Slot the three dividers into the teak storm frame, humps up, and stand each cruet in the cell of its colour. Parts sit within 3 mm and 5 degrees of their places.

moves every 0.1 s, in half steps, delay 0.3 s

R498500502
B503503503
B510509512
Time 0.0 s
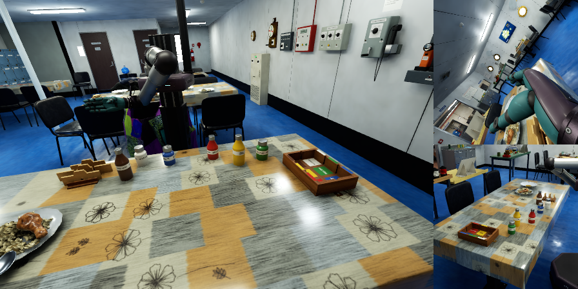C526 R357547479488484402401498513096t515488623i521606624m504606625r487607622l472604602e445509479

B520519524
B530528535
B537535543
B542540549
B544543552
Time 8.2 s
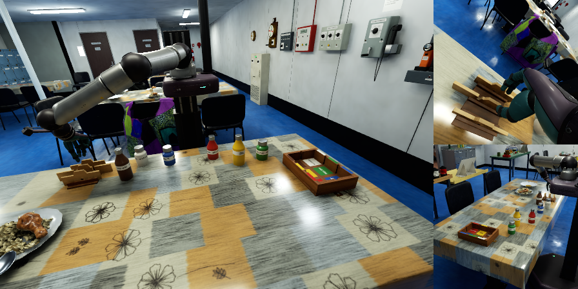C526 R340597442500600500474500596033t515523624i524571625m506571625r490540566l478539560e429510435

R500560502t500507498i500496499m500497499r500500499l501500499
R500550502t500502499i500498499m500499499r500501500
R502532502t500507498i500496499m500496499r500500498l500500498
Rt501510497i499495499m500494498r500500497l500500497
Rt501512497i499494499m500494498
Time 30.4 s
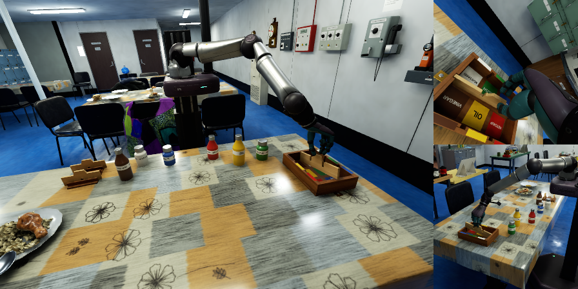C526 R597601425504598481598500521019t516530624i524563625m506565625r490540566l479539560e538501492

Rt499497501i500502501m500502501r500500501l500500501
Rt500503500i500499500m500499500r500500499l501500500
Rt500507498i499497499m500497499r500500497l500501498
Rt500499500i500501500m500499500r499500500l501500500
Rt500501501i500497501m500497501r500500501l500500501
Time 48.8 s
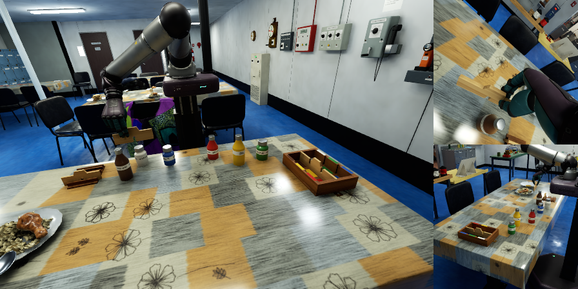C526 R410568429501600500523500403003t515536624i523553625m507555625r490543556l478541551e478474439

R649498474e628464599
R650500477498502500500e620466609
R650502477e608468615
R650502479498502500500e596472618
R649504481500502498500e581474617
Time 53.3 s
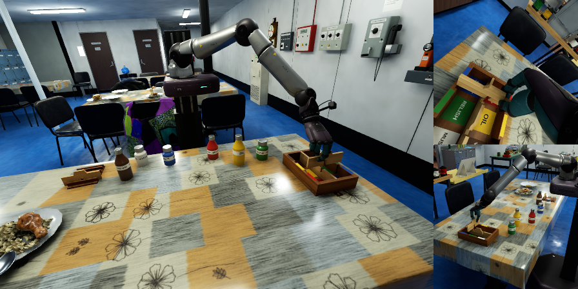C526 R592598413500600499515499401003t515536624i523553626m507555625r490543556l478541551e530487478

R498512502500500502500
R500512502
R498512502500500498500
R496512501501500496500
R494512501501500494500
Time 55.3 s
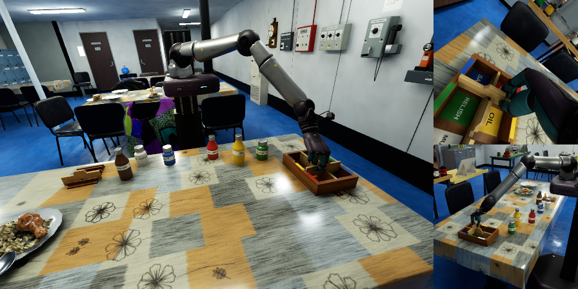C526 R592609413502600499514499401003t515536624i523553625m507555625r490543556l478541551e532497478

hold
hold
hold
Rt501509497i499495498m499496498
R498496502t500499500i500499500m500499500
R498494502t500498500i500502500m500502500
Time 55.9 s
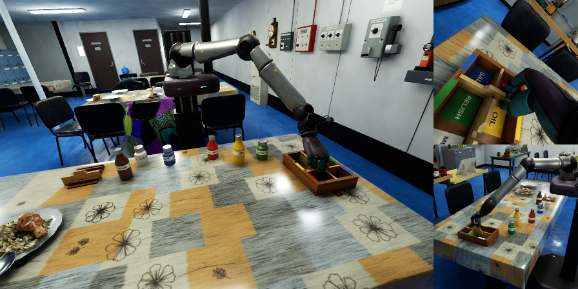C526 R592612413502600499514499401003t515536624i523553625m507555625r490543556l478541551e532500478

R498492502t500496500i500504500m500504500
R498480502t500491500i500513500m500512500r500499502l500499501
R498464502t500484500i500519500m500517500r500498504l501498505
R494434501t500489500i500515500r500499503l500499504
R484408499t500495500r500499506l500499503
R455396490l500499504
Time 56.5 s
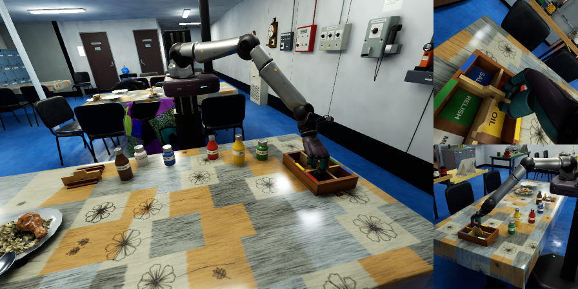C526 R592610413502600499514499401026t515525625i524566626m507566625r490542558l478540552e532497478

R421400479r500499505l501499504e468384495
R390416470500498500500r500500502e460388494
R370432466r500500502e458400493
R362448469l500500501
R356456467500498502500
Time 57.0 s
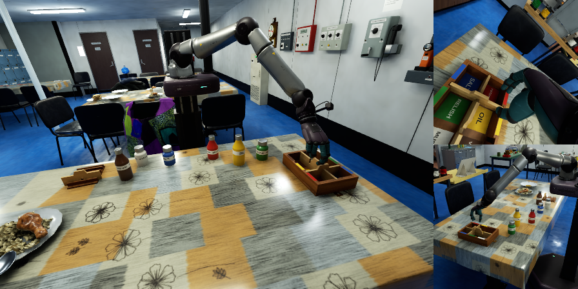C526 R585594411502600499514498401038t515520625i524574626m507574625r490540565l479539558e528477479

R354464467
R351468468502498502500
R351474470502498500500
R348476474
R348480476500498500500
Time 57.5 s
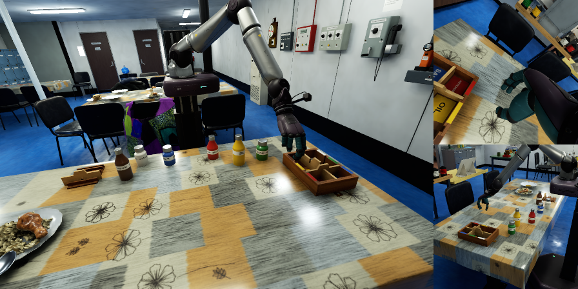C526 R555584403501600498516498401038t515520625i524574626m507574625r490540566l478539560e522463480

R349482480500498500500e510508510
R346484482e510516500
R346486484500498500500e503520486
R346488486e496518472
R345490488500498502500e486518460
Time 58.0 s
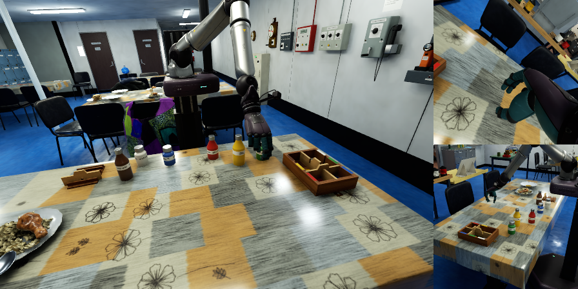C526 R525580397501600499518499402038t515520625i524574626m507574625r490540566l478539560e522462482

R346492492500498500500e478518448
R346494494e472518441
R347496498500498500500e463522433
R346496502e456520429
R345496506500498500500e448520426
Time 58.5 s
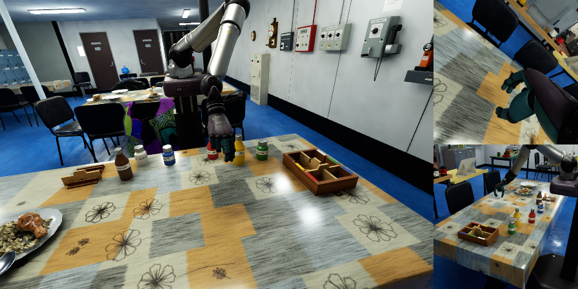C526 R498578395501600499519499402038t515520625i524574626m507574625r490540566l478539560e520465474

R345498508500498500500e439522422
R345500510500498500500e431526420
R346502512500498500500e425526421
R347502517500498500500e416526423
R346504521500498500500e410530424
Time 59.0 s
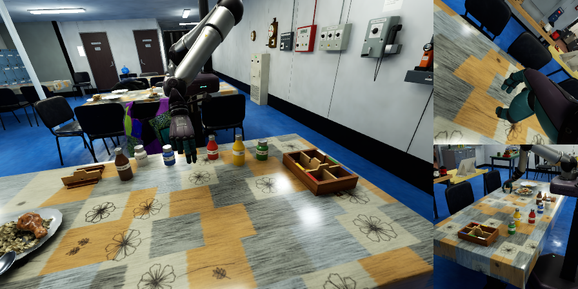C526 R467578395501600499520499402038t515520625i524574626m507574625r490540566l478539560e509470459

R346504523500498500500e403532428
R347506527e396538431
R349506527500498500500
R350508532500498500500
R350510534
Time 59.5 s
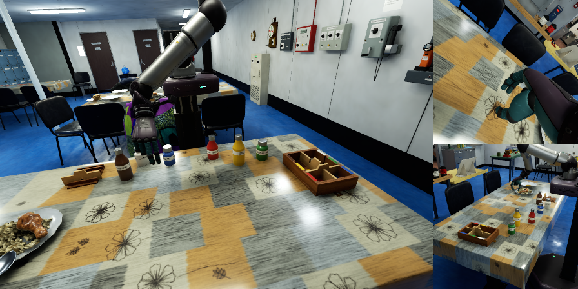C526 R437579398501600499522499402038t515520625i524574626m507574625r490540566l478539560e491476444

R349512537500498500500e374540459
R350512540500498500500e374544467
R352514542e374546475
R354514543500498500500e370544485
R356516545500498500500e371544493
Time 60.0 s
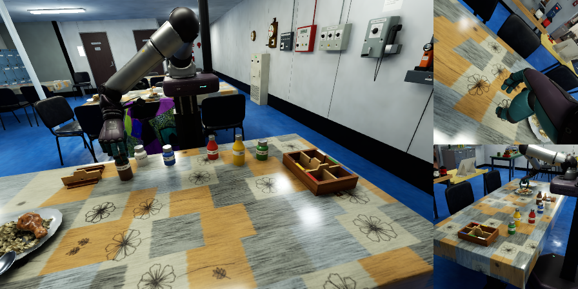C526 R404581404501600500523499403038t515520625i524574626m507574625r490540566l478539560e467483434

R357518547
R357520549500498502500
R356524551500498502500
R358526552
R360530552
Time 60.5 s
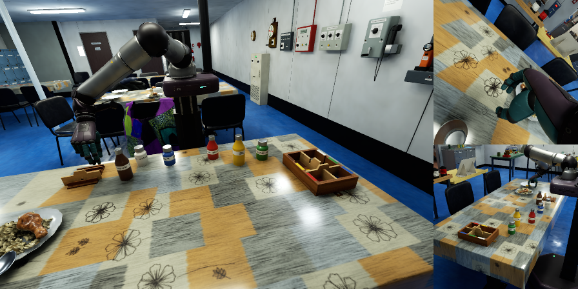C526 R378584412501600500525500403038t515520625i524574626m507574625r490540566l478539560e441492433

R366536553500498500500e375560547
R375542551
R392548547
R421548534
R450544522
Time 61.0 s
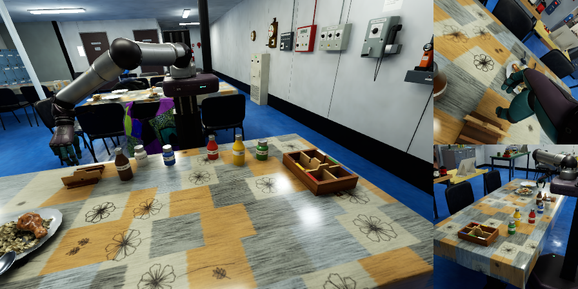C526 R349590422501600500526500403038t515520625i524574626m507574625r490540566l478539560e414502441

R475530511
hold
hold
hold
hold
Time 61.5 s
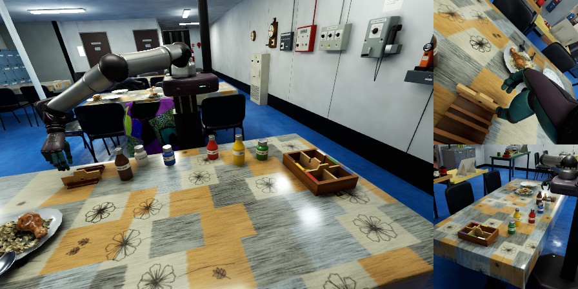C526 R336599427501600500526500404038t515520625i524574626m507574625r490540566l478539560e403510448

hold
hold
hold
R503498503
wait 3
R502516502t500506500i500494500m500495500
R501534504500498502500
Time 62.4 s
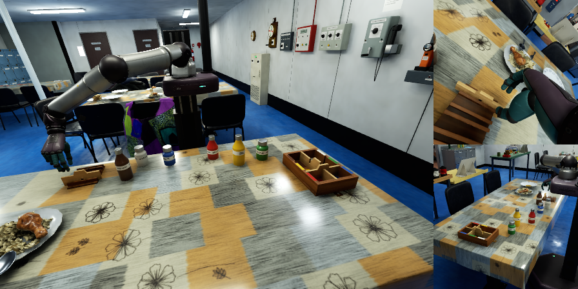C526 R336599427500600500526500404038t515520625i524574626m507574625r490540566l478539560e404510448

R503554505t500505500i500494500m500495500
R502562502t500504499i500497499
R502560502t501508498i500495499m499496499r500500498l500501498
R502550502t500501500i500500499m500499500r500499500l501500500
R502532502i500501500
Rt500496501r500500501l500500501
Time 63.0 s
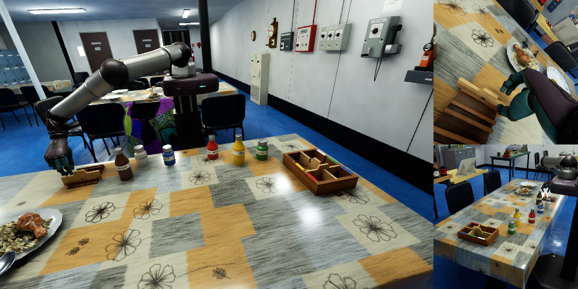C526 R336609427500600500527500404022t515529624i524566625m507567625r490540566l478539559e402516450

hold
Rt500499500
hold
hold
Rt500505500i500497500m500495500
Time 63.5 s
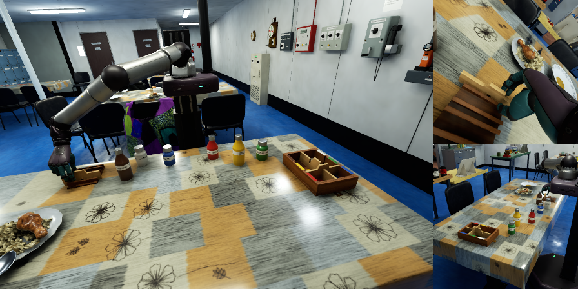C526 R336613427500600500527500404025t515527624i524567625m507567625r490540566l478539559e401518451

hold
R502498502t500505500i500496500m500495500
Rt500504500i500496500m500495500
Rt500504500i500496500m500495500
Rt500504500i500496500m500495500
Rt500504500i500496500m500494500
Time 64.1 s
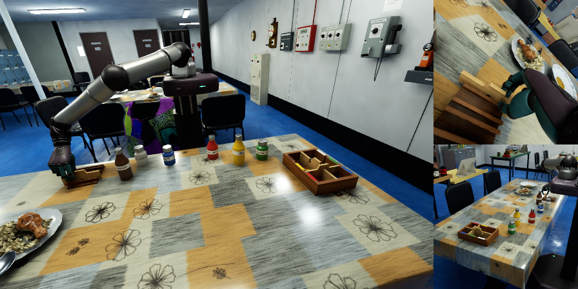C526 R336613427500600500527500404014t515533624i524562625m507561625r490540566l478539559e401518451

Rt500504500i500496500m500494500
Rt499500500i500496500m499500499
Ri500496500
Rt500500499
Rt501510497i499498499m500494498r500500499
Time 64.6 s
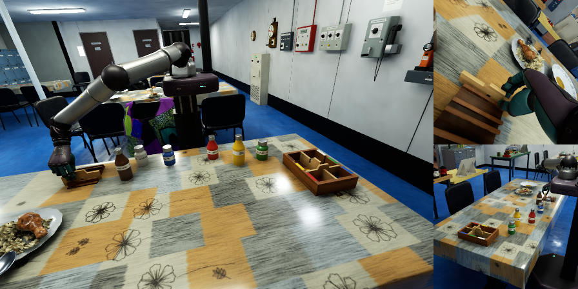C526 R336613427500600500527500404006t515535625i524556625m507555626r490540566l478539559e401518451

Rt502517495i498496498m500491498r500500497l501500497
Rt502520493i498493497m500490496
R502492502r500500497
R502482502m499490495r500500497l501500497
R502458502r500500497
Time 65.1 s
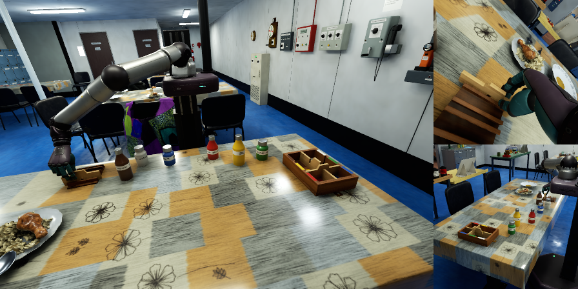C526 R336613427500600500527500404003t515537624i523555625m507555626r490540564l479539557e401518451

R502432502r500500497
R502428502r500500497l500500498
R502448500
hold
Rt501517494m498490495r500501498l500501499
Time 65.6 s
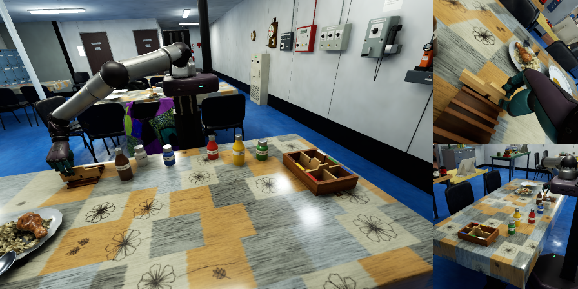C526 R336605427499600500527500404003t516537624i523555625m507555625r491540560l479539554e403513449

hold
hold
R515496495r499501499l500501499
R536494485
R566490467e560484460
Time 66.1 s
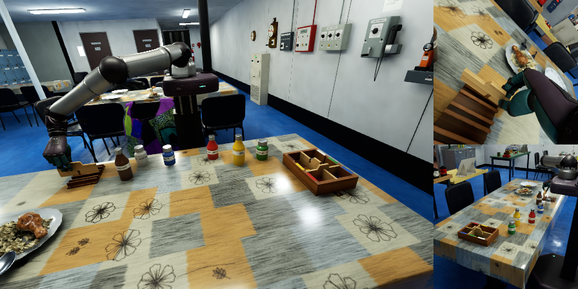C526 R336602427500600500527500404003t515537624i523556625m505554625r491541557l479540552e403511448

R594488452r500502499l500501499e583476448
R617486441e602474442
R628484437498500500500e614466444
R636484437
R638484437
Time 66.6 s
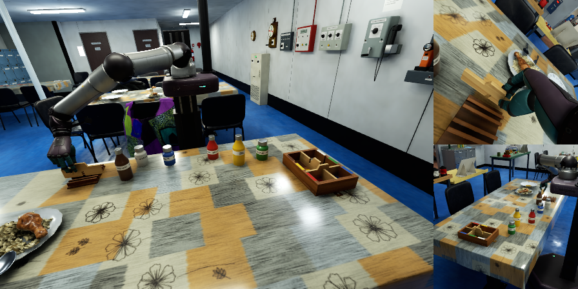C526 R349601420499600500527500404003t515537624i523556625m505554625r490543556l478542551e415507441

R640484440
R640484440
R641484442e622462483
R643486444500500498500e627466490
R644484449e625466498
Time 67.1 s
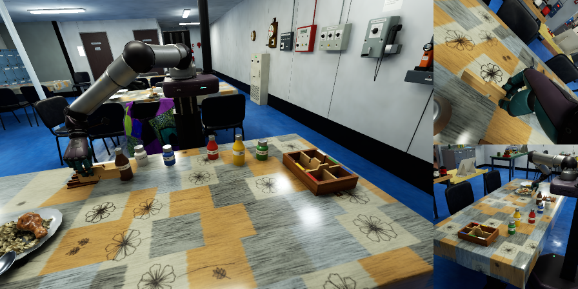C526 R376598407499600499527499404003t515537624i523556625m505554625r490543556l478542551e439499433

R643486453e622466505
R644484455e622464514
R646486459
R647486462
R648486466t500517494m500490495
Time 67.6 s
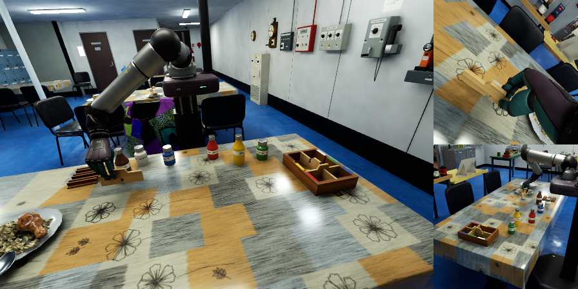C526 R404595397500600499527499404003t515537624i523556625m505554625r490543556l478542551e463492432

R647486470498500500500e608464539
R648486476e605468545
R649486481e602470550
R650486485e597468555
R652486489e591466560
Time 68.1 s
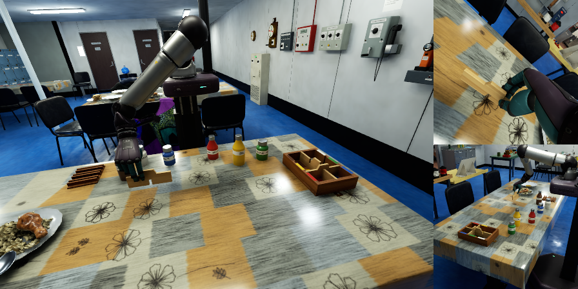C526 R434593389500600498527498404003t515537624i523556625m505554625r490543556l478542551e485485439

R650488495e588464566
R651488499e582468568
R650488505e575470569
R651488512e571470572
R650488515498502500500e564472573
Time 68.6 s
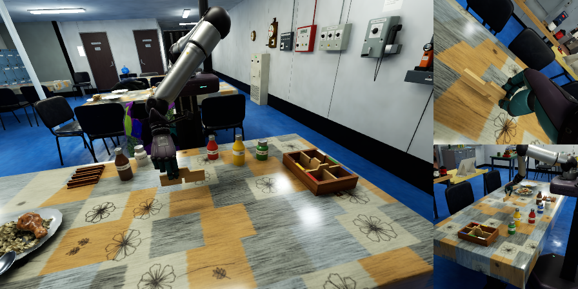C526 R467590387500600498527498404003t515537624i523555625m505554625r490543556l478542551e504478451

R649490521e560474574
R648490527e554476575
R647490531e550478574
R645492537e544480573
R645492541e540482572
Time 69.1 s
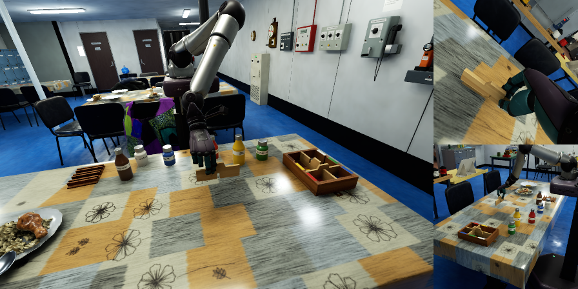C526 R497588390500600498526498403003t515537624i523555625m505554625r490543556l478542551e517472466

R643492547t500516494m500489494e536486571
R643494551
R642494555
R639496558
R638498562
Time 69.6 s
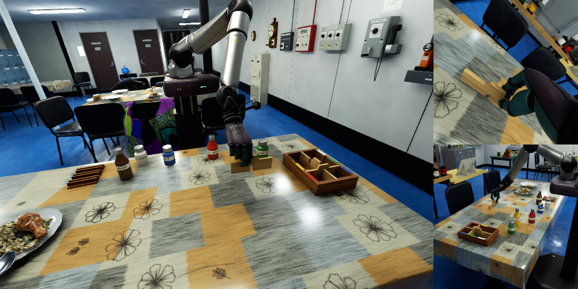C526 R524587398500600497526498403003t515537624i523555625m507554625r490543556l478542551e525469480

R635500566498500498500
R635502569
R632504573
R631508575
R629512576
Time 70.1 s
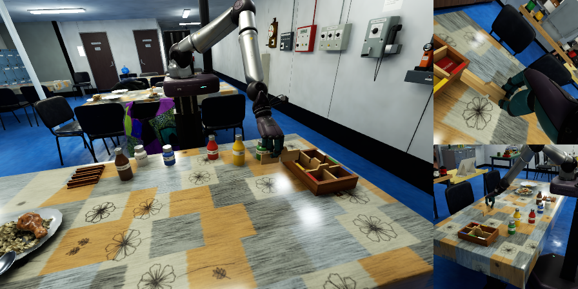C526 R554587411501600497526497403003t515537624i523555625m507554625r490543556l478542551e530468492

R627516578e523530538
R617524576
R604530567
R575538551
R550538533
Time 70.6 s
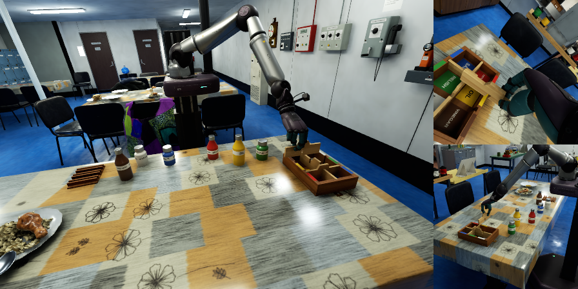C526 R580591426501600497526497403003t515537624i523555625m507554625r490543556l478542551e534473501

R525528518
hold
hold
hold
hold
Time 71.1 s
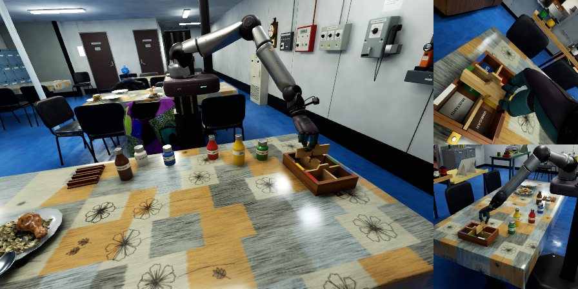C526 R588597431501600497526497403003t515537624i523555625m507554625r490543556l478542551e538481503

hold
hold
R496496501
R494496501
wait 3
R500502502501498504500t500516495m498488493
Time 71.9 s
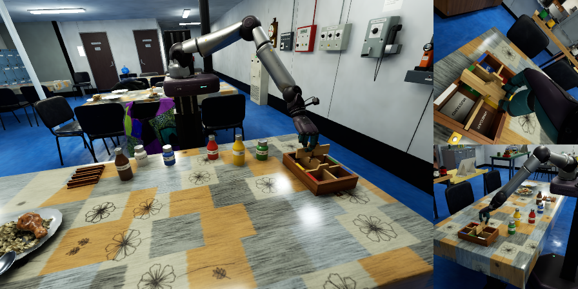C526 R588597431501600497526497403003t515537624i523555625m507554625r490543556l478542551e538481503

R500506500501496506500
R500512500501496506500
R500514500501498504500t500517494m501491495
R500516502
R500514502
R500512502
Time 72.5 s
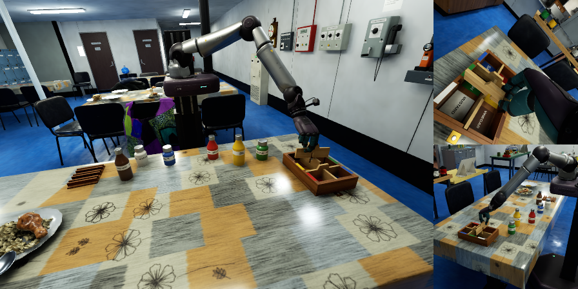C526 R588598431498600497528498404003t515536625i523555625m504552624r490543556l478542551e538482501

R500512502501500496500
R500514502502500492500
R497514503502500490500
hold
hold
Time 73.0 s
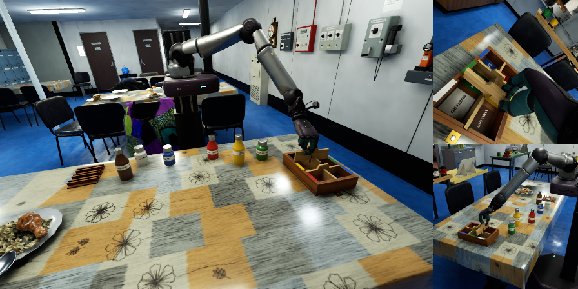C526 R588601431498600498527498404003t514536625i523555625m505552624r490543556l478542551e538484501

hold
R499508504
hold
hold
R499498504
